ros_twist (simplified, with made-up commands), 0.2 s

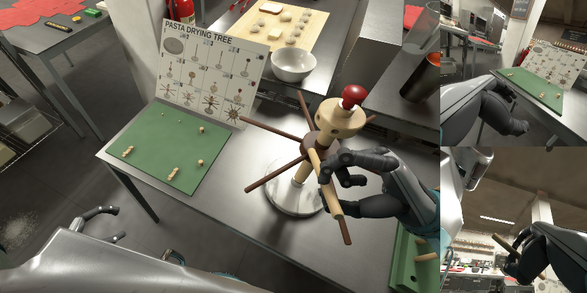R 268 -66 377, -16 95 -27, 45 32 83, 1, tips 18 35 106, 20 56 108, 7 45 63. L 202 324 61, 60 -62 -50, -71 -70 1, 54, tips 15 -12 124, 21 -81 125, 4 -81 125. Base. Camera 113 19 634, 56 16 -81, 27 -96 0

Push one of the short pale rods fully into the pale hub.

right_twist: {linear: {x: 0.084, y: 0.056, z: 0.007}, angular: {x: -0.50, y: -0.35, z: 0.36}}
right_gripper: {position: 0.000}
right_thumb: {thumb_x: 0.000, thumb_y: 0.000, thumb_z: 0.000}
right_index: {index_x: 0.000, index_y: 0.000, index_z: 0.000}
right_middle: {middle_x: 0.000, middle_y: 0.000, middle_z: 0.000}
left_twist: {linear: {x: 0.000, y: 0.000, z: 0.000}, angular: {x: 0.00, y: 0.00, z: 0.00}}
left_gripper: {position: 0.054}
left_thumb: {thumb_x: 0.000, thumb_y: 0.000, thumb_z: 0.000}
left_index: {index_x: 0.000, index_y: 0.000, index_z: 0.000}
left_middle: {middle_x: 0.000, middle_y: 0.000, middle_z: 0.000}
cmd_vel: {linear: {x: 0.000, y: 0.000}, angular: {z: 0.00}}
